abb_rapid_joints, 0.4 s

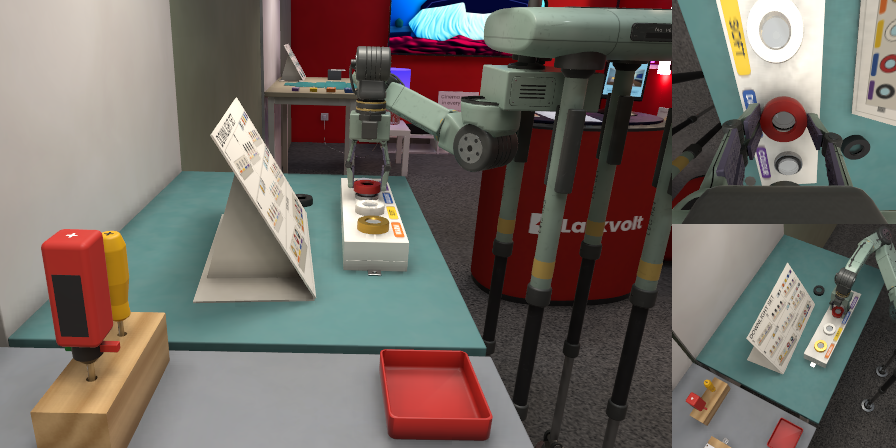R joints 53 103 -60 135 120 -101 4, 502 92 97, 0 0 -100, 100 -9 0, 58. Torso joints 603. Base. Camera 585 1253 413, -1 -94 -34, -100 1 3
MoveAbsJ [52.6,102.9,-60.4,134.7,120.3,-100.7,3.5], vmax, fine, tool0;
g_MoveTo 58.1;
Set_torso [602.6];
Set_base [0.0,0.0,0.0];

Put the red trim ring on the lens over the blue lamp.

MoveAbsJ [53.1,101.8,-61.7,135.8,118.8,-100.3,3.4], vmax, fine, tool0;
g_MoveTo 50.6;
Set_base [0.1,0.0,0.0];
